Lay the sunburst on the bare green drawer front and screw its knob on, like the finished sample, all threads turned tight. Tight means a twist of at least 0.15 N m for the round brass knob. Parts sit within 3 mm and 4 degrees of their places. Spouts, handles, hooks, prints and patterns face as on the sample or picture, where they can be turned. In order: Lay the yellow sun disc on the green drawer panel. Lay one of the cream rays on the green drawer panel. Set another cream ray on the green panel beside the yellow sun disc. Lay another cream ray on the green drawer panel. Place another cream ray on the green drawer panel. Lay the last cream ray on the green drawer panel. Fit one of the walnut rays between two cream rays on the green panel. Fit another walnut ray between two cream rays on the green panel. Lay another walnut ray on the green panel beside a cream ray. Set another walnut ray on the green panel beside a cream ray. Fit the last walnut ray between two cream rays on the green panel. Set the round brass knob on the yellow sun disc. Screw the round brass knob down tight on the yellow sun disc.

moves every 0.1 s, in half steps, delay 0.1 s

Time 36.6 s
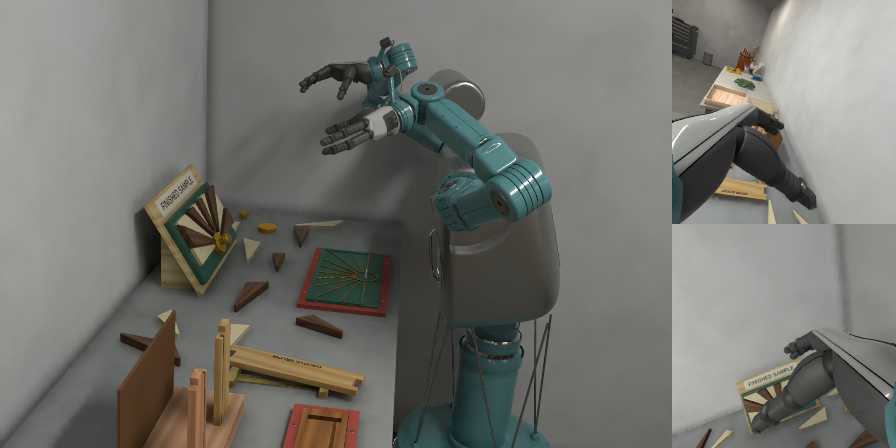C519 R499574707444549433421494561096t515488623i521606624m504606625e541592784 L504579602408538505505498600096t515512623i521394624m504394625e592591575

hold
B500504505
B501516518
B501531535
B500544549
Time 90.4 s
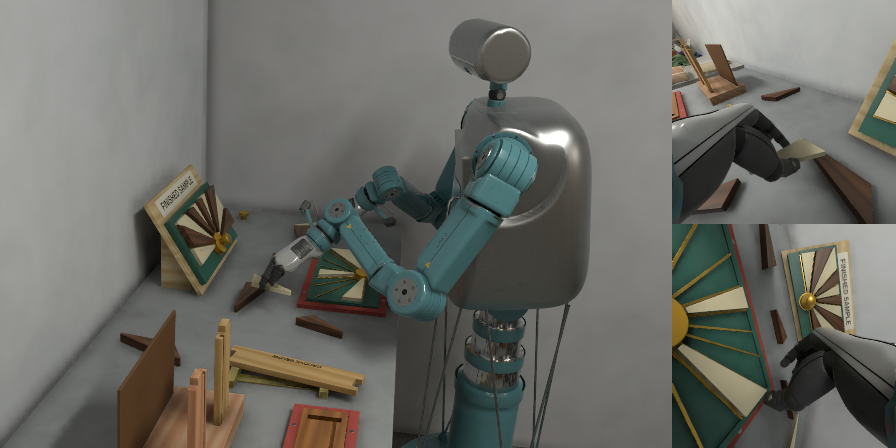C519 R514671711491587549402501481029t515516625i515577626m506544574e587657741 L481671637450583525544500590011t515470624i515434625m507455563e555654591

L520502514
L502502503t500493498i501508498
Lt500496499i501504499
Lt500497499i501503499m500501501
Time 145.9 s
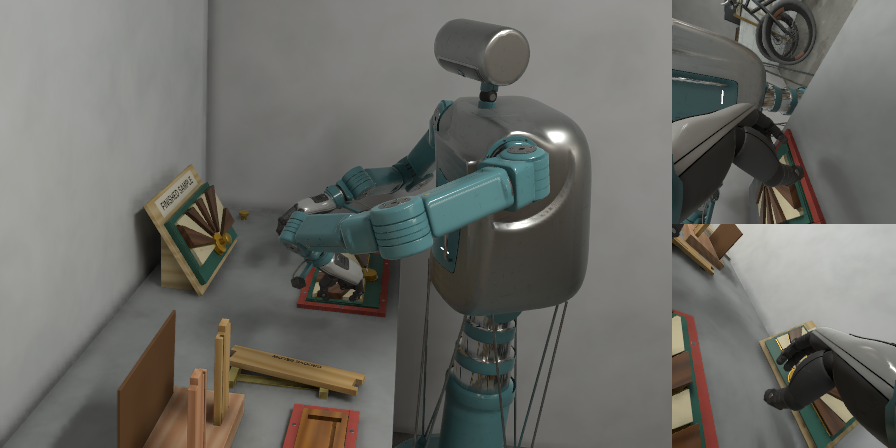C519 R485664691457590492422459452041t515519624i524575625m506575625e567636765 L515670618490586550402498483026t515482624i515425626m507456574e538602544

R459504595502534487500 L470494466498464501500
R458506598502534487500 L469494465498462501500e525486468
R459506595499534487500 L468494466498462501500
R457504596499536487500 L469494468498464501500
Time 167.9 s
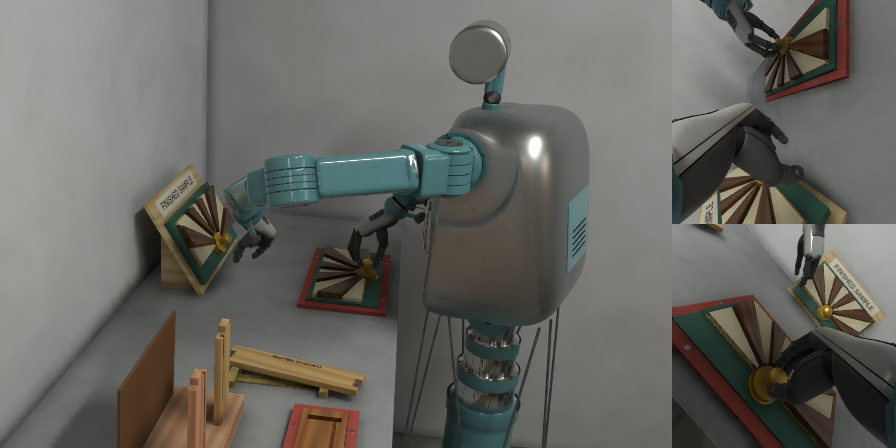C519 R534674682500600500400500491023t515527625i524565626m506565626e610653730 L462664652459588526434492425026t515482624i515425626m507456574e489591564

R499500498500452500500t500499500i500501500m500501500
R502500499500420500500t500498500i500502500m500502500
R500500500499400498500t500498500i500503500m500503500
R500500500499392498500t500495500i500506500m500506500
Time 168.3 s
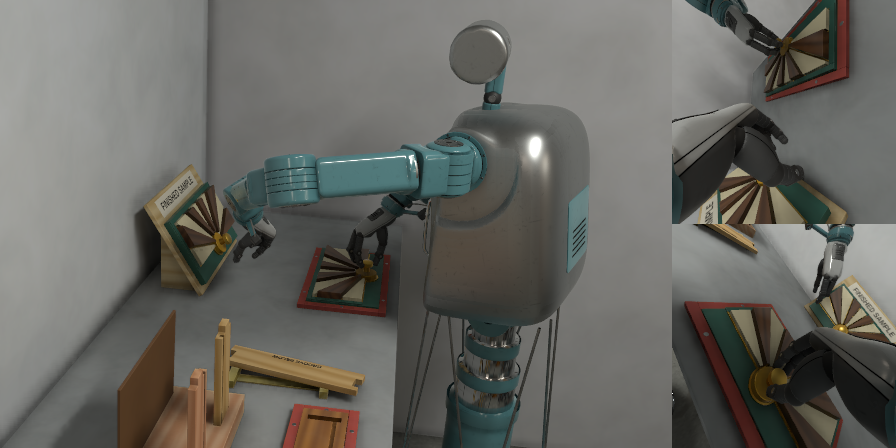C519 R534674682500600501414500450027t515525625i524567626m506567626e607644741 L462664652459588526434492425026t515482624i515425626m507456574e489591564

R500500500500388500500m500506500e443452534
R500500500500388500500t500498500m500503500
R500500500497388499500
R500498500499388498500t500506500i499496500m500497500
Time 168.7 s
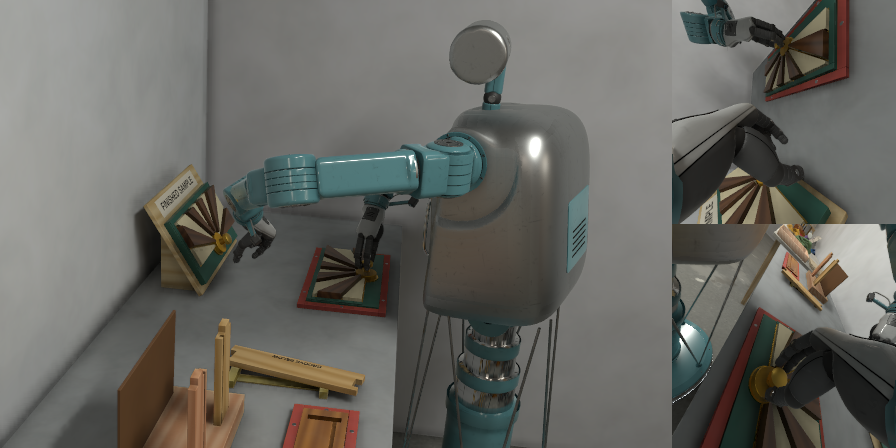C519 R534674682500600501478501403036t515521625i524572626m506572626e593635745 L462664652459588526434492425026t515482624i515425626m507456574e489591564

R500498500499388498500t500508500i499494500m500495500
R499498498500402500500t500508500i500494500m500495500
R499500498500480500500t500504500i500494500m500494500
R502500499500562500500t500501499i500494500m500494500
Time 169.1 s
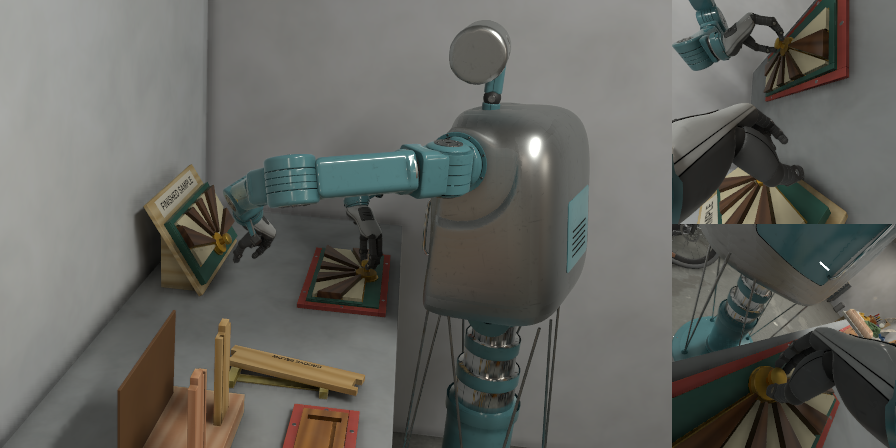C519 R534674682500600500547500411025t516527625i524567626m506567626e580631740 L462664652459588526434492425026t515482624i515425626m507456574e489590564

R503502501500604500500i500499500m500494500
R502502499500612500500t500507498i499497499m500499499
R500502500500614500500t502512497i499496498m500498498
R501500502500614500500t502517496i499493498m500496497e578536502
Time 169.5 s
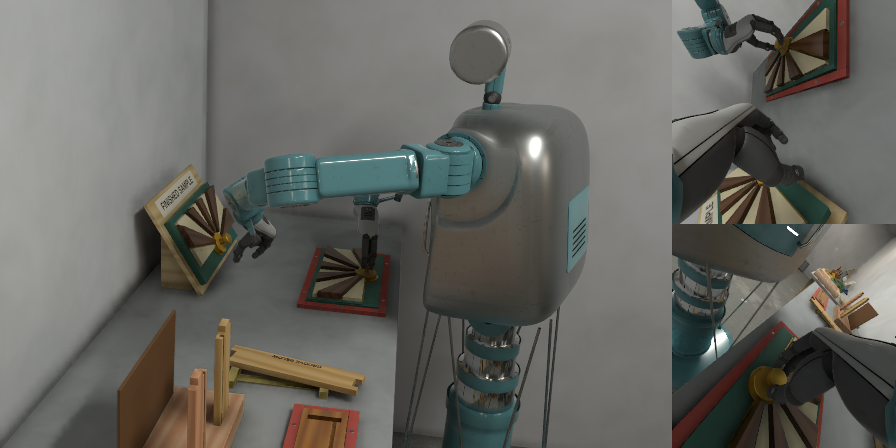C519 R534674682501600501475501403024t514526625i524565626m506565626e597636746 L462664652459588526434492425026t515482624i515425626m507456574e489591564

R502500499501612502500m500495498
R502500499501612502500t502511498i499494499m500495499
R501500497499614503500t501503500i499498500m500498500
R499498498499598503500t500499500i500501500m500501500
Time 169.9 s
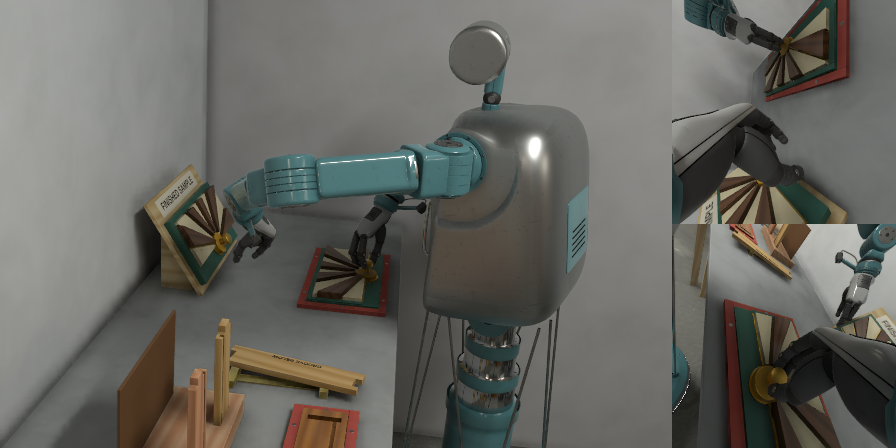C519 R534674683501600500412501453022t515528625i524565626m506565625e608647739 L462664652459588526434492425026t515482624i515425626m507456574e489591564

R500500500500522500500t500498500
R500500500500438500500t500498500i500502500m500502500
R500500500500396500500t501497500i500503500m500503500
R500500500500388500500t500495500i500506500m500505500
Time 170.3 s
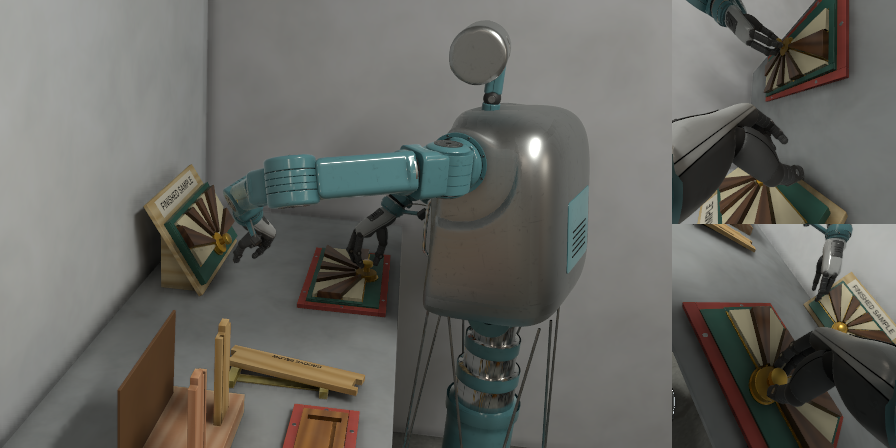C519 R534674682500600500413501451027t514525625i524567626m506567626e606643743 L462664652459588526434492425026t515482624i515425626m507456574e489591564

R500500500500388500500t501497500m500505500e447450532
R498498501498388501500m500503500
R500498500497386499500
R500500500499386498500t500506500i500495500m500496500
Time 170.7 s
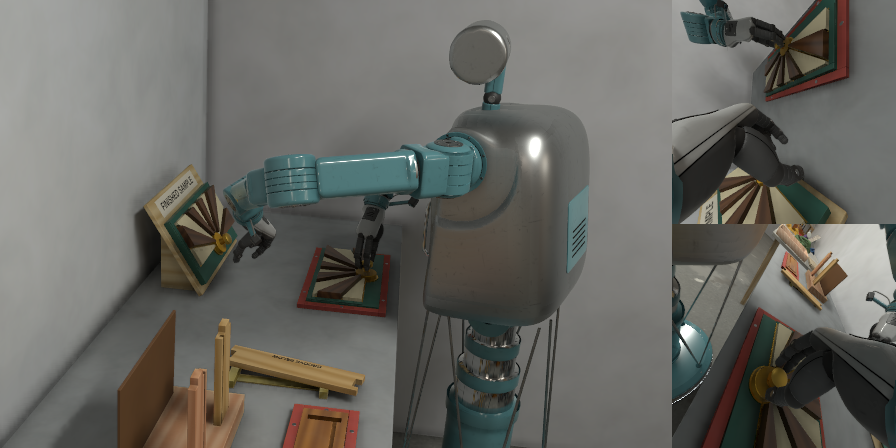C519 R534674683500600501477500403035t515522625i524572626m506572626e592633746 L462664652459588526434492425026t515482624i515425626m507456574e489591564

R499500498500388500500t500508500i500493500m500494500
R499498498500402500500i500493500
R500498500500480500500t500502499i500493499m500494499
R502500499500564500500i500493499m500494499
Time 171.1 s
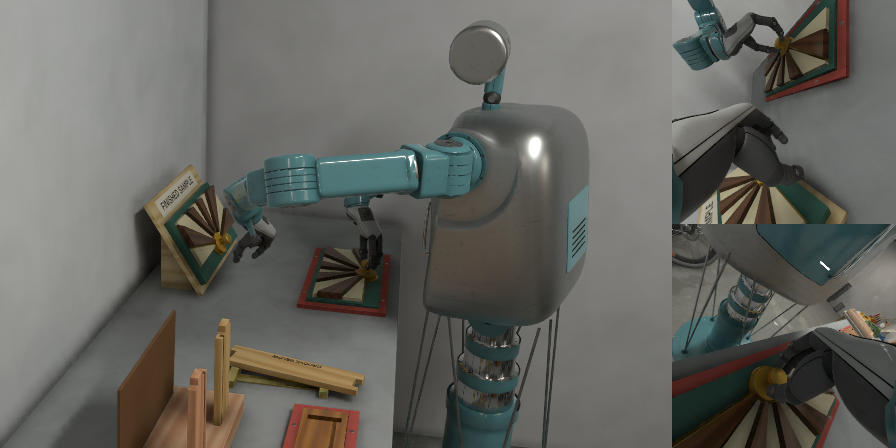C519 R534674682500600500547500412025t516527625i524566626m506567626e579630741 L462664652459588526434492425026t515482624i515425626m507456574e489591564

R502500499500604500500i499498499m500495500
R500500500500612500500t501507498i499498499m500499499
R499500503500614500500t502513498i499497499m500498499
R501500502501614502500t502516497i499494499m500496498e576534503
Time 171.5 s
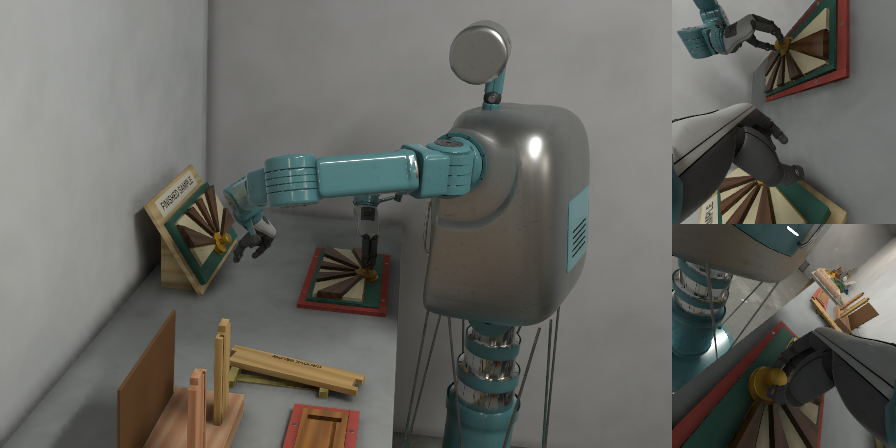C519 R534674682501600501475501403023t515526624i524564625m506565625e596635747 L462664652459588526434492425026t515482624i515425626m507456574e489591564

R502500499501612502500t502514497i499493498
R501500497499612503500t501510498i499494499m500496499
R499500498499612503500t501503499i500498499m500498499
R500498500498598501500t500499500i500501500m500501500
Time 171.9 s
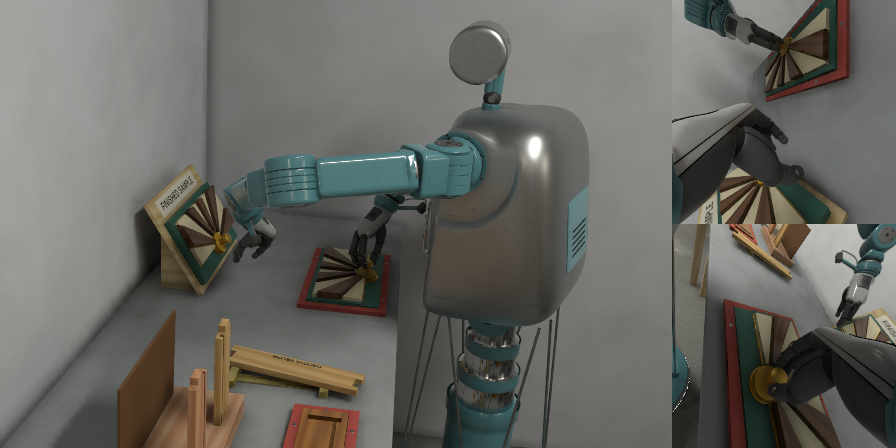C519 R534674682500600500412500453022t514528625i525564626m506565625e607645740 L462664652459588526434492425026t515482624i515425626m507456574e489591564

R500498500500522500500t500499500i500502500m500502500
R500500500503438501500t501498500i500503500m500502500
R500500500501396502500t501498500i500503500m500502500
R500500500500388500500t500495500i500506500m500505500
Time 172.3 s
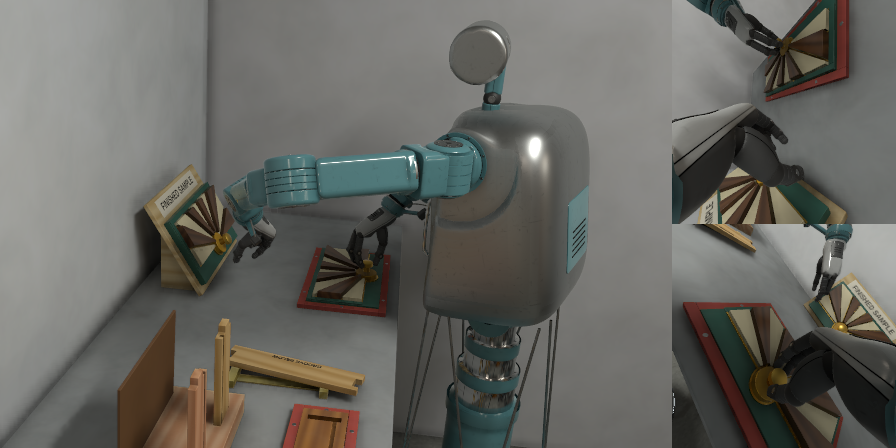C519 R534674682500600501413501450027t515526625i525567626m506568625e605641744 L462664652459588526434492425026t515482624i515425626m507456574e489591564

R498498501499388498500i499505500e446448530
R498498501497388499500t500497500i499503500m500503500
R499500498497386499500
R500500500500388500500t501506500i500496500m500497500
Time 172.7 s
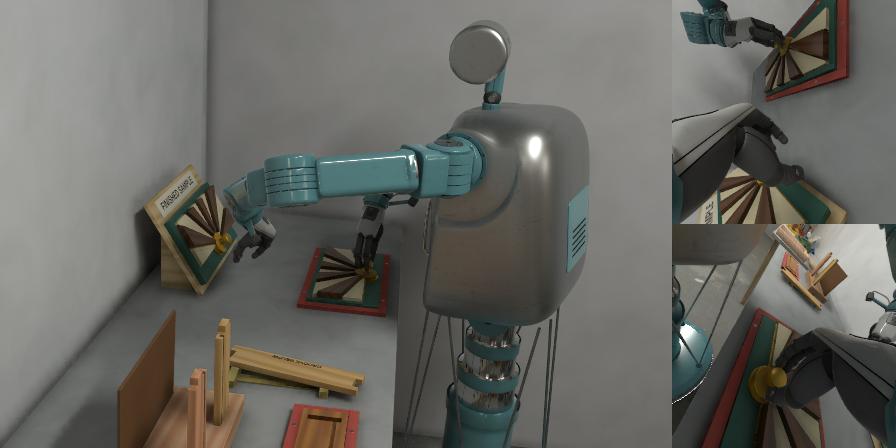C519 R534674683500600500477500403036t515522625i524572626m506572626e592632747 L462664652459588526434492425026t515482624i515425626m507456574e489590564

R499498498500388500500t500507500i500494500m500495500
R499498498500402500500t500507500i500494500m500495500
R500500500500478500500t500506500i500493500m500494500
R502500499500562500500t500501500i500494500m500494500
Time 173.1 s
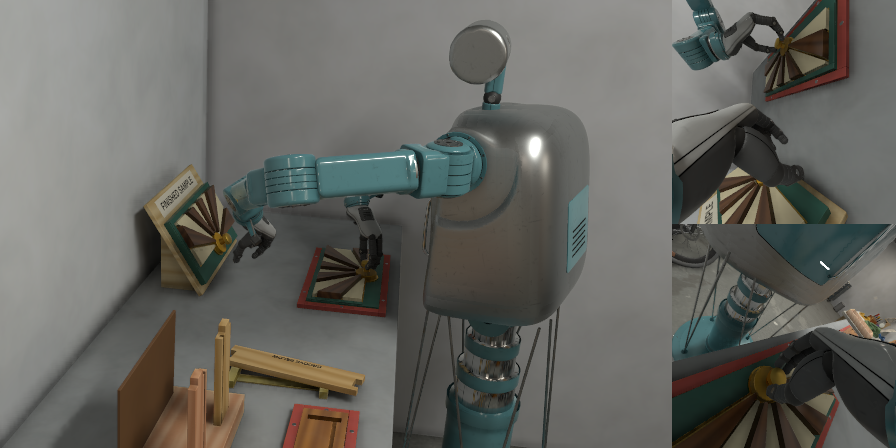C519 R534674682500600500547500412026t515526625i524566626m506567626e579628741 L462664652459588526434492425026t515482624i515425626m507456574e489590564

R503500501500604500500t500500499i500499499m500494499
R500502500500612500500t501506498i499496499m500499499
R500502500500614500500t502512497i499495498m500498498
R501500502500614500500t502516496i499493498m500496498
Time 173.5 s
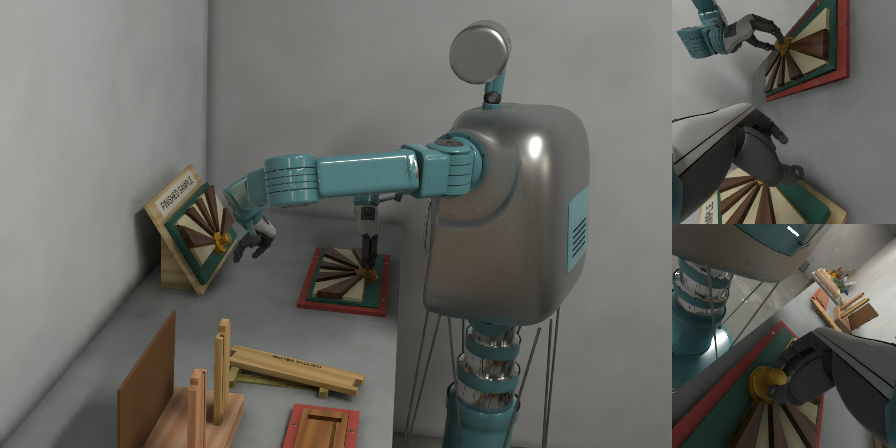C519 R534674682500600501475501403023t514526625i524565626m506565625e596633748 L462664652459588526434492425026t515482624i515425626m507456574e489591564

R503500501498614501500i499493498m500495498
R502500499499612503500i499492498m500494498e551558460
R501500497501612502500t503514497
R499498498501606502500
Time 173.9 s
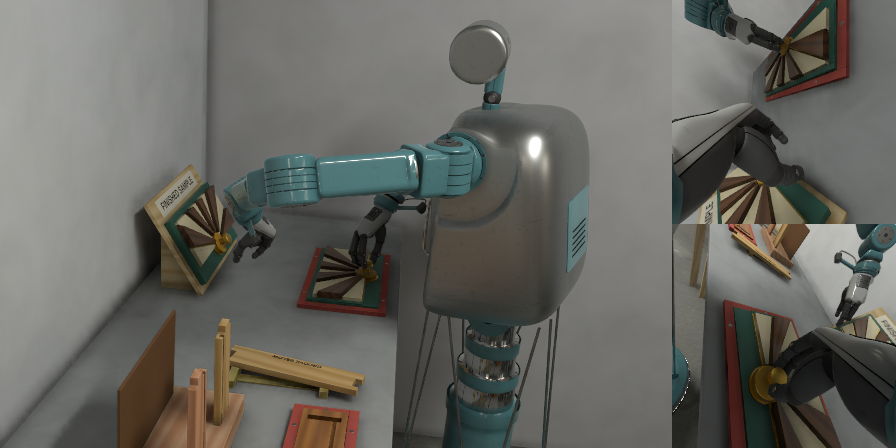C519 R534674682500600500412501452022t514528624i525564626m507565625e606644741 L462664652459588526434492425026t515482624i515425626m507456574e489591564

R500498500499570503500
hold
hold
hold
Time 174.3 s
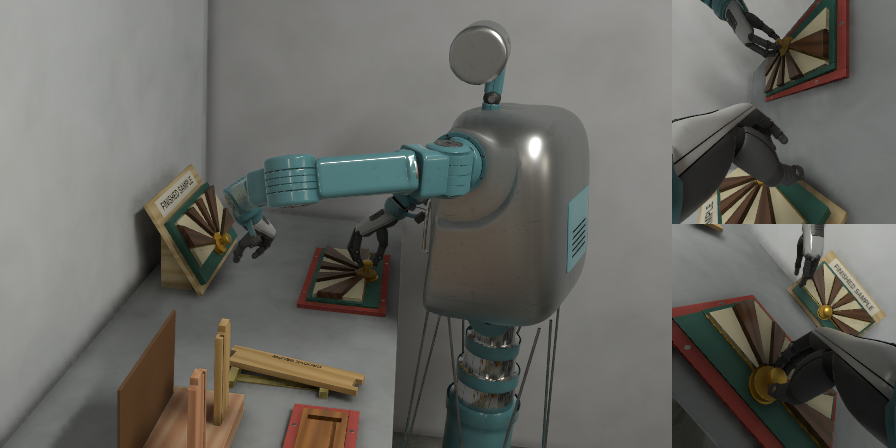C519 R534674683500600500400499492022t514528625i525564626m507565625e607650734 L462664652459588526434492425026t515482624i515425626m507456574e489591564

R499500498502494499500t502507499i499496499m500497499
R499500498500482500500t499500500i500499500m500499500
R500500500500450500500t500499500i500501500m500501500
R502502499500420500500t500499500i500502500m500502500
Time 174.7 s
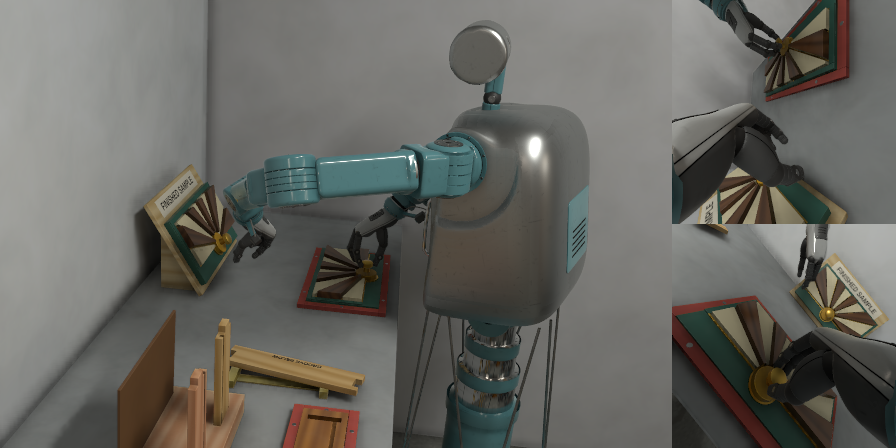C519 R534674682500600500402500481024t514527625i525565626m507565625e607647738 L462664652459588526434492425026t515482624i515425626m507456574e489591564

R502502499499400498500t501498500i500503500m500503500
R500500500499392498500t500498500i500503500m500503500
R498498501500390500500t501495500i500506500m500507500
R498498501500388500500m500505500
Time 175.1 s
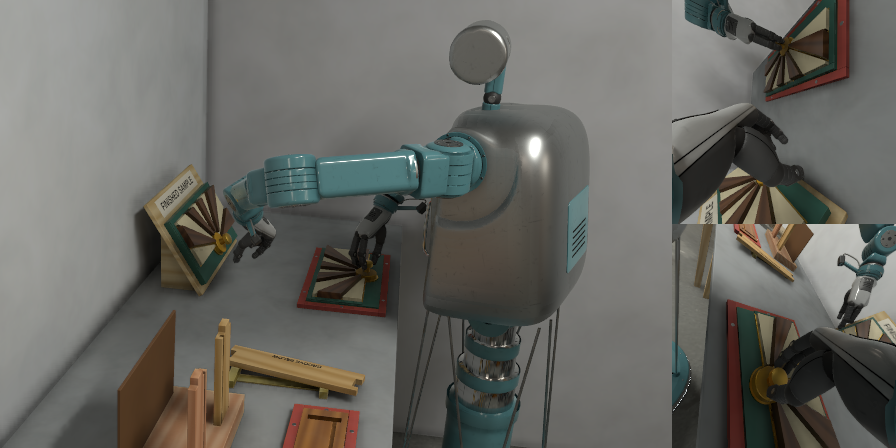C519 R534675682500600501440501420029t514524625i525568626m507569625e599634749 L462664652459588526434492425026t515482624i515425626m507456574e489591564

R500500500499388498500t501498500i499503500m500502500
R502500499499388498500t500507500i499494500m500496500
R502500499497386499500m500494500
R501498497497402499500t500508500i500493500m500495500
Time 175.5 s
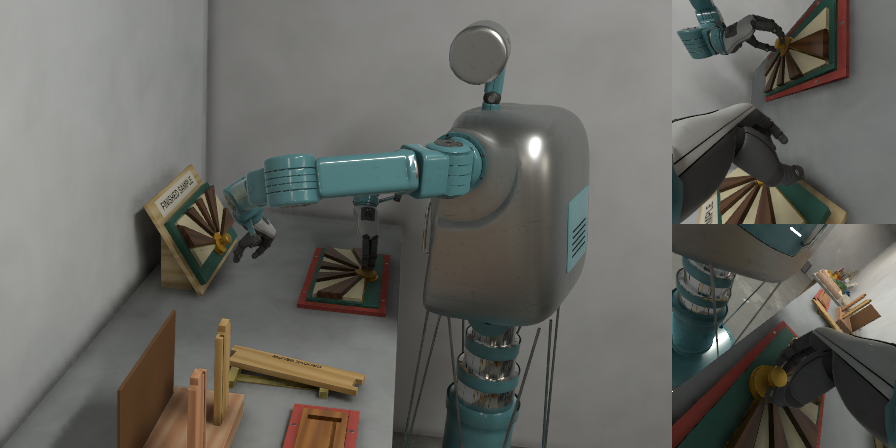C519 R534675683500600501518501402030t515525625i524569626m507570626e582628745 L462664652459588526434492425026t515482624i515425626m507456574e489591564

R499498498500480500500t500502499i500493499m500494499
R502500499502562499500i500498499m500494500
R503500501502604499500
R500500500500612500500t501508498i499497499m500500499
